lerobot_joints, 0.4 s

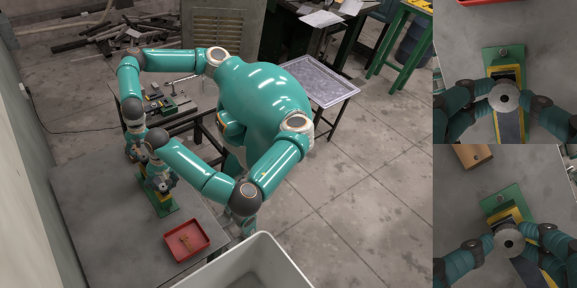R joints 104 51 -71 99 98 -93 -84, 473 -88 133, -1 0 -100, -91 42 1, 21, tips 0 -17 145, 12 20 146, -12 21 146. L joints 101 46 -65 98 -86 97 64, 472 70 135, 0 0 -100, 99 -17 0, 21, tips 0 21 144, 12 -17 146, -12 -17 146. Torso joints 451. Base. Camera 699 645 1033, -41 -53 -74, -83 56 5
{"right_j1.pos": 103.6, "right_j2.pos": 50.6, "right_j3.pos": -70.8, "right_j4.pos": 99.1, "right_j5.pos": 97.5, "right_j6.pos": -92.8, "right_j7.pos": -83.6, "right_grip.pos": 16, "right_thumb_x.pos": 0.0, "right_thumb_y.pos": -17.3, "right_thumb_z.pos": 144.7, "right_index_x.pos": 11.5, "right_index_y.pos": 20.1, "right_index_z.pos": 145.5, "right_middle_x.pos": -11.5, "right_middle_y.pos": 20.9, "right_middle_z.pos": 146.0, "left_j1.pos": 100.5, "left_j2.pos": 46.4, "left_j3.pos": -65.1, "left_j4.pos": 98.1, "left_j5.pos": -86.3, "left_j6.pos": 97.1, "left_j7.pos": 64.0, "left_grip.pos": 17, "left_thumb_x.pos": 0.0, "left_thumb_y.pos": 20.7, "left_thumb_z.pos": 144.3, "left_index_x.pos": 11.5, "left_index_y.pos": -17.3, "left_index_z.pos": 145.8, "left_middle_x.pos": -11.5, "left_middle_y.pos": -17.3, "left_middle_z.pos": 145.8, "t1.pos": 450.6, "forward.pos": 0.0, "left.pos": 0.0, "turn_left.pos": 0.0}

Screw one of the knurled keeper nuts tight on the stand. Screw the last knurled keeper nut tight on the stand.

{"right_j1.pos": 104.9, "right_j2.pos": 51.0, "right_j3.pos": -72.2, "right_j4.pos": 99.8, "right_j5.pos": 98.4, "right_j6.pos": -91.6, "right_j7.pos": -58.3, "right_grip.pos": 17, "right_thumb_x.pos": 0.0, "right_thumb_y.pos": -19.1, "right_thumb_z.pos": 144.9, "right_index_x.pos": 11.5, "right_index_y.pos": 21.7, "right_index_z.pos": 145.6, "right_middle_x.pos": -11.5, "right_middle_y.pos": 22.5, "right_middle_z.pos": 146.1, "left_j1.pos": 100.0, "left_j2.pos": 46.8, "left_j3.pos": -64.4, "left_j4.pos": 98.9, "left_j5.pos": -86.7, "left_j6.pos": 97.3, "left_j7.pos": 39.1, "left_grip.pos": 17, "left_thumb_x.pos": 0.0, "left_thumb_y.pos": 22.4, "left_thumb_z.pos": 144.4, "left_index_x.pos": 11.5, "left_index_y.pos": -19.0, "left_index_z.pos": 145.9, "left_middle_x.pos": -11.5, "left_middle_y.pos": -19.0, "left_middle_z.pos": 145.8, "t1.pos": 450.3, "forward.pos": -0.1, "left.pos": -0.1, "turn_left.pos": 0.0}
